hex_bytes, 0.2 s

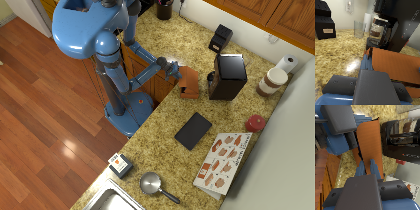R 194 1314 895, 65 76 -4, 76 -65 -6, 19. L 258 1353 998, 99 14 -4, -4 -3 -100, 2. Base. Camera 1458, 2 90 44, 100 -2 0

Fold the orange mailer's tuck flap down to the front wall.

800800800800800800CCF800800800800800800C4C800800800
